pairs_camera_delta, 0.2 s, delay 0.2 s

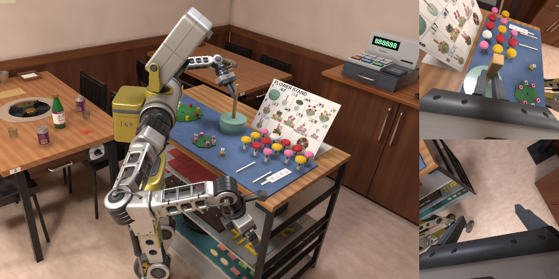R 106 278 1086, 31 70 64, 46 48 -75, 110. L 133 -235 1973, 47 88 -4, -68 33 -65, 13. Base. Camera 1000, 7 -86 -51

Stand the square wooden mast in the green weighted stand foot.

L: position x=-2 y=+24 z=+14 rotation rx=+0.0 ry=+0.0 rz=-0.1 grip=-6 | base forward=+0 left=+0 turn_left=+0.0
